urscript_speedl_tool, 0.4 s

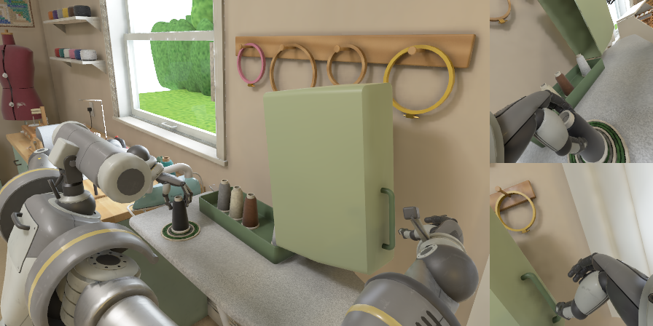R 326 328 560, -16 40 90, 95 -19 25, 44, tips 12 11 104, 18 68 105, 4 68 105, -10 68 102, -24 70 91. L -211 499 987, 17 97 -19, -98 13 -18, 39, tips 13 -13 105, 18 -64 105, 3 -65 105, -10 -58 103, -23 -59 92. Camera 1478, 0 34 94, 100 -1 0

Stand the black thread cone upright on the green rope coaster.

speedl(in_tool([0.000, 0.000, 0.000, 0.00, 0.00, 0.00]), a=5) # right
rq_move(115) # right
set_thumb([0.000, 0.000, 0.000]) # right
set_index([0.000, 0.000, 0.000]) # right
set_middle([0.000, 0.000, 0.000]) # right
set_ring([0.000, 0.000, 0.000]) # right
set_little([0.000, 0.000, 0.000]) # right
speedl(in_tool([-0.002, 0.001, 0.010, 0.00, 0.00, 0.00]), a=5) # left
rq_move(180) # left
set_thumb([-0.003, -0.002, -0.002]) # left
set_index([0.000, 0.000, 0.000]) # left
set_middle([0.000, 0.000, 0.000]) # left
set_ring([0.000, 0.000, 0.000]) # left
set_little([0.000, 0.000, 0.000]) # left
